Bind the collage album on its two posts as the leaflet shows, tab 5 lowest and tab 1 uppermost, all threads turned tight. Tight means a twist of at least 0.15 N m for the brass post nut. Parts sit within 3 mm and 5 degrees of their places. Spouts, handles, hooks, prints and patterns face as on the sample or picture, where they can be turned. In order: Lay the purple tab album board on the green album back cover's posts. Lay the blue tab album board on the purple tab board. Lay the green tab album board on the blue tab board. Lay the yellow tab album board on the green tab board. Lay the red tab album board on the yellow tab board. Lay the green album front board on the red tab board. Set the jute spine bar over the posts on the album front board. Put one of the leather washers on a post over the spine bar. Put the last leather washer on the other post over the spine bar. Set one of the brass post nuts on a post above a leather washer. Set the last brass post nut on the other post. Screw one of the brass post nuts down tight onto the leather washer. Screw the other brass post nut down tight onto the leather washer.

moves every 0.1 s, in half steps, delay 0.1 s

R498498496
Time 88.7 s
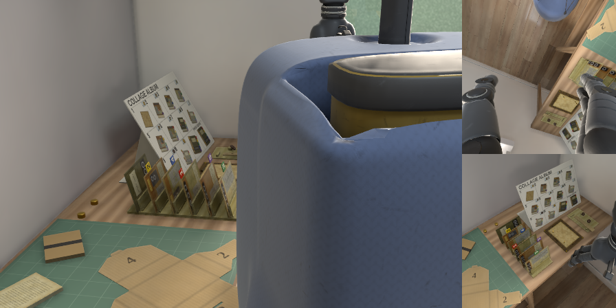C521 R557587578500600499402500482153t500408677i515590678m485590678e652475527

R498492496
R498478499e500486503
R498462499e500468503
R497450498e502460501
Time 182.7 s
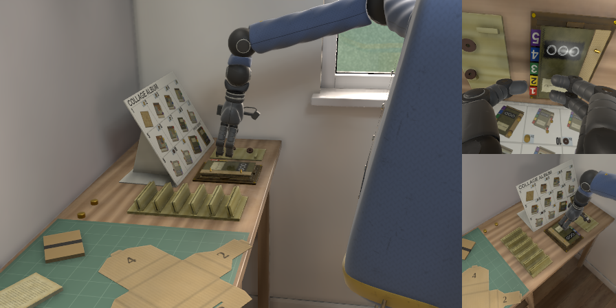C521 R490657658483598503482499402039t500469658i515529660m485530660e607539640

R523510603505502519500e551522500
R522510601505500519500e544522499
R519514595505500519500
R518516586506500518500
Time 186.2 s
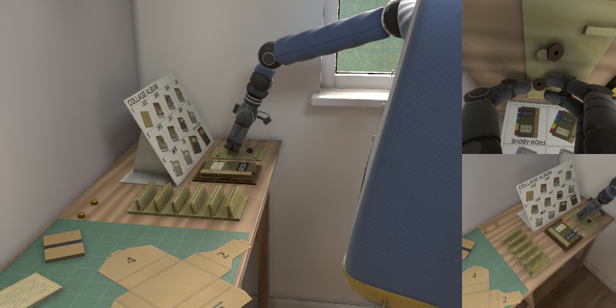C521 R494666694461592507482500402021t500476659i515520660m485519660e620549640

Rt500504500i500495500m500495500
Rt500504500i500495500m500495500
Rt500504500i500495500m500495500
Rt500504500i500495500m500495500
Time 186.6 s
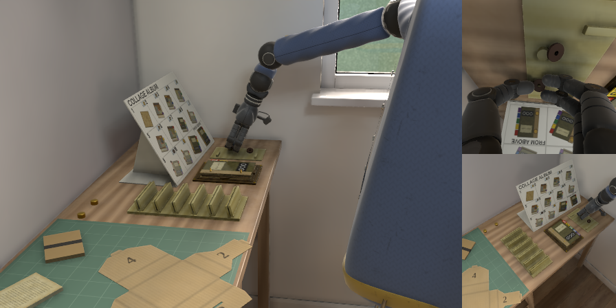C521 R494666694461592507482500402011t500481659i515514660m485513660e620549640

Rt500500499i500500501m500499500
Rt500502498i500499499m500499499
R500496497t500504496i500498498m500499498
Rt500504497
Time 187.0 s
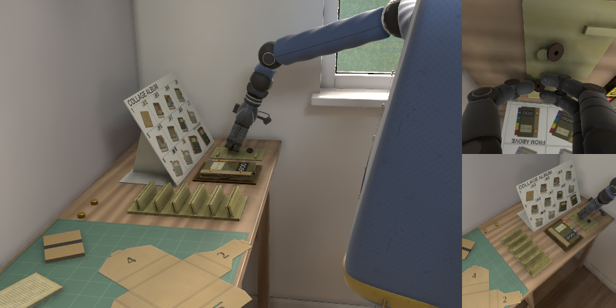C521 R494666694461592507482500402009t500481659i515513660m485512660e620549640

Rt500505497i500497498m500497499
Rt500505498
Ri500496498
hold
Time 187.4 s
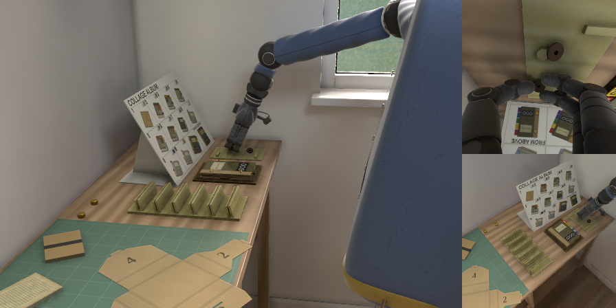C521 R494666694461592507482500402009t500481659i515513660m485511659e620549640

R501492496
R502482494
R502478491498500493500
R504486482495500483500t500506497
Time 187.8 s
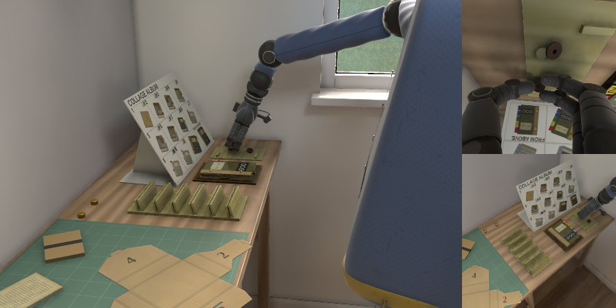C521 R495664694462592507482500402008t500481659i515513660m485511659e621548640

R506496474494500475500i500495498
R505500471495500471500
R506498469495500468500t500506496
R508498468495500468500
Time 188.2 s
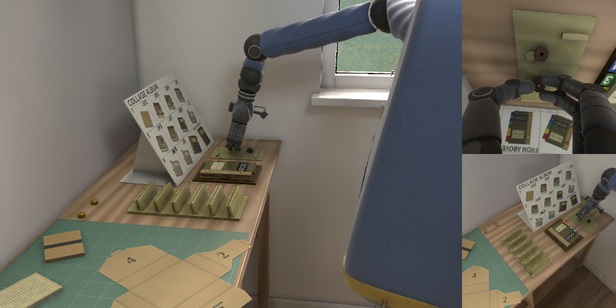C521 R496664689479598503482499402008t500481660i515513660m485511660e610545641

R507500472495500471500
R506500479496500476500
R504498485497502485500
hold
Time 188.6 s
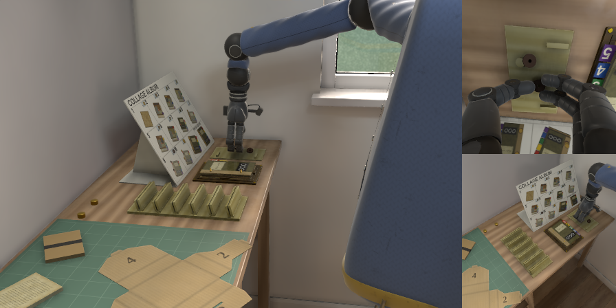C521 R498665684498600500482500402008t500481659i515513660m485511660e595542640

R501496496500500497500
hold
hold
R501498496
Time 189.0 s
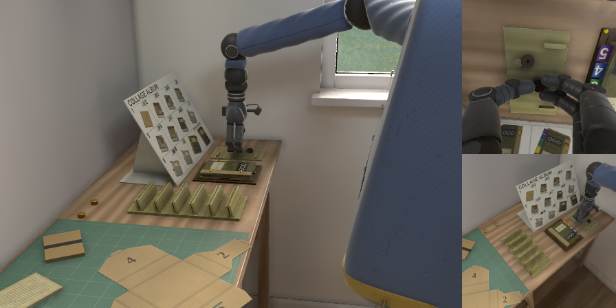C521 R498665684500600500482500402008t500481659i515513660m485511660e592542640

R502502497
R501506498
R500508497
R500508497
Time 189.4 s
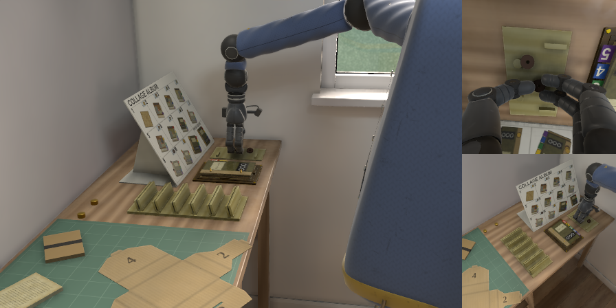C521 R498666684500600500482499402008t500481659i515513660m485511660e592543640

R502506497
R502506497
R501494498
hold
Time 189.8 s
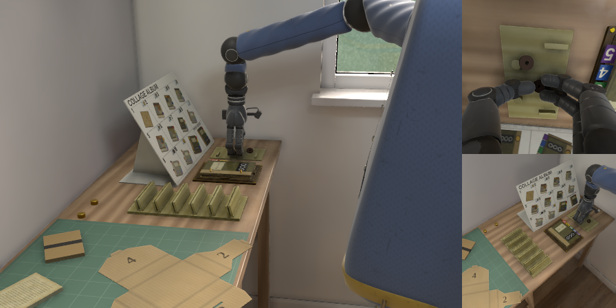C521 R498668684500600500482500402008t500482659i515513660m485512660e592543640

R500496497
hold
hold
hold
Rt500504498i500497498m500498500
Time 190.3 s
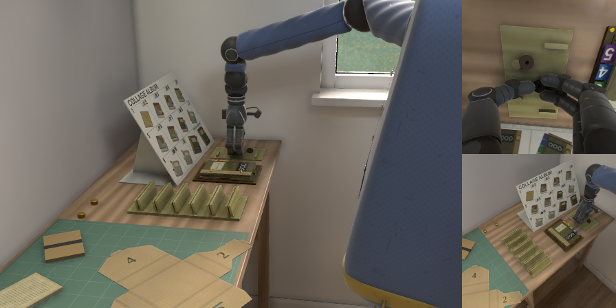C521 R498667684500600500482500402008t500482659i515513660m485512660e592543640

R502496497501498498500t500501500i500499500m500499500
R502494497t500499500i500501500m500501500
Rt500497500i500503500m500503500
R500492497t500496500i500505500m500504500
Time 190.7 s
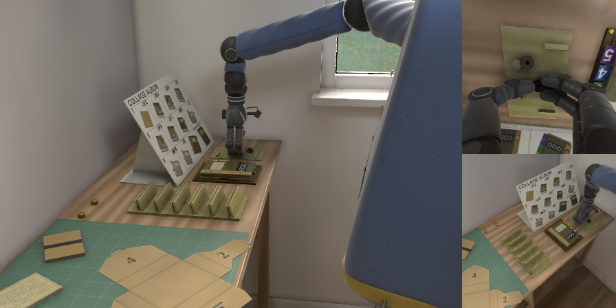C521 R499667684500600500483500402010t500481659i515513660m485512660e592543640

R500488497t500494500i500508500m500509500
R501482498t500488500i500515500m500515500
R502478497t500491499
R501476496m500509500
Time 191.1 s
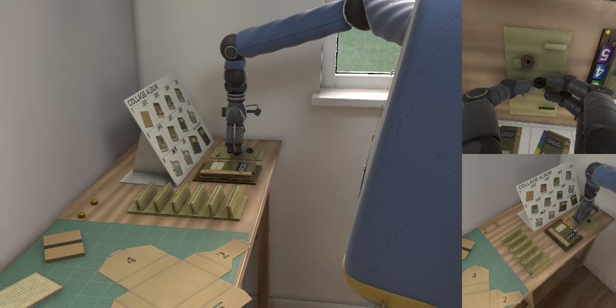C521 R499665684500600500483500402029t500472659i515524660m485523660e592542640

R500478497i500503500
R500484497
R500492497
hold
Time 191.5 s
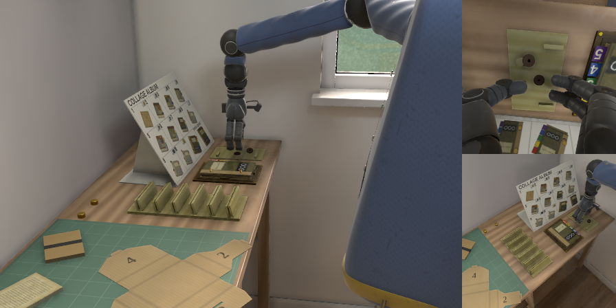C521 R499662684500600500483500402039t500468658i515529660m485529660e593541640

hold
hold
R500500497
R500504497
R500506497
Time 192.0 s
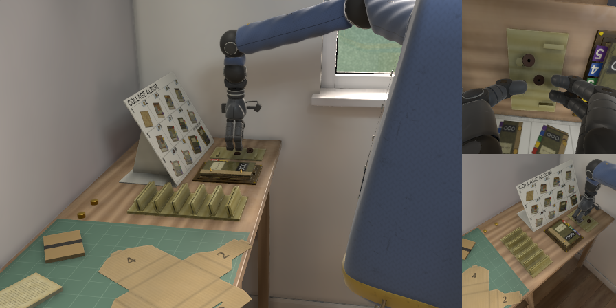C521 R498662684500600500483500402039t500468658i515529660m485529660e592541639

R500506497
R498506499502500501500
R498506499
R501506498
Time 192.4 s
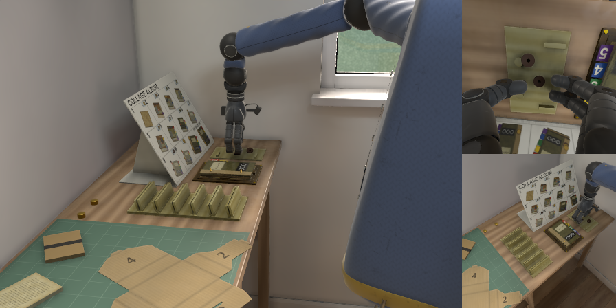C521 R498665684500600500483500402039t500468658i515529660m485529660e592542640

R501508498
R500508497
R500506497
R502504497
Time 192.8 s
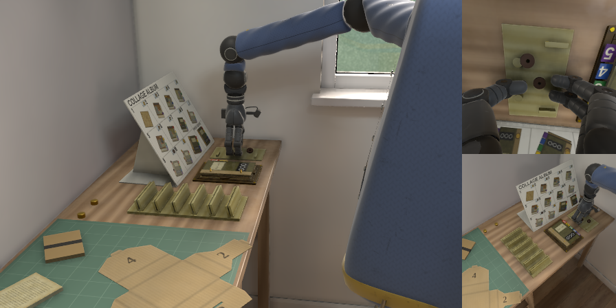C521 R498667684500600500483500402039t500468658i515529660m485529660e591543640

R502504497
R500504497
R501496498t500501500
R501494498
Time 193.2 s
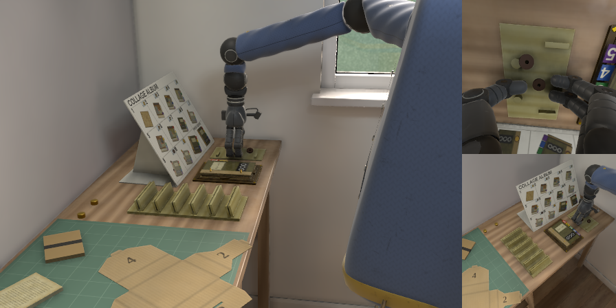C521 R498668684500600500483500402038t500468658i515529660m485529660e591544640

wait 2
Ri500501500
R500496497
Rt500505500i500495500m500495500
Ri500495500
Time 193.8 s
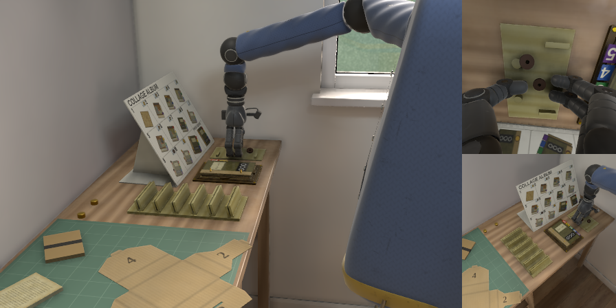C521 R498668684500600500483500402038t500469658i515530660m485529660e592544640

Ri500495500m500495500
Rt500503500i500495500m500495500
Ri500495500m500495500
Rt500502500i500495500m500495500
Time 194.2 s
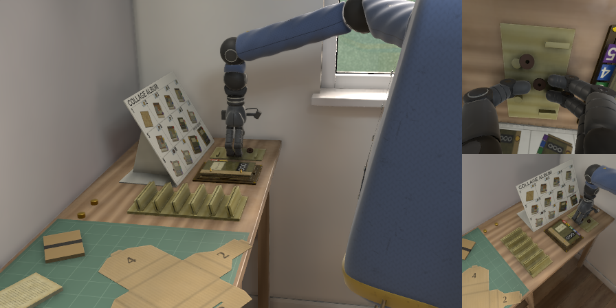C521 R498668684500600500483500402026t500475658i515523660m485523660e591544640

Rt500503500i500495500m500495500
Rt500504500i500495500m500495500
Rt500504500i500495500m500495500
Rt500504500i500495500m500495500
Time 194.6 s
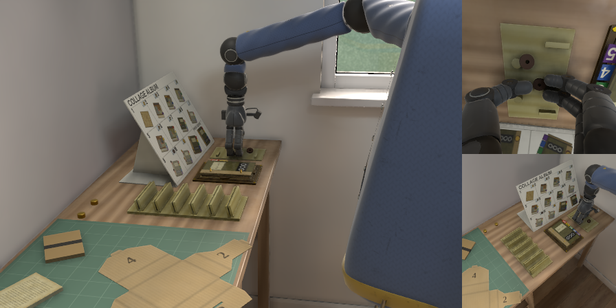C521 R498668684500600500483500402017t500478658i515517660m485517660e591544640

Rt500504500i500495500m500495500
Rt500504500i500495500m500495500
Rt500499500i500499500m500499500
Rt500501499i500499499m500499499
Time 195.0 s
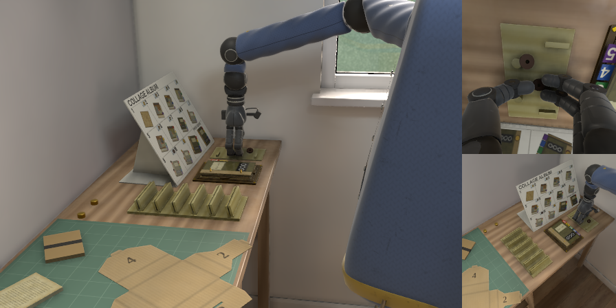C521 R498668684500600501483500402010t500481659i515514661m485513661e591544640

Rt500503497i500497497m500497497
Rt500505497
hold
Rt500506497i500496498m500496498
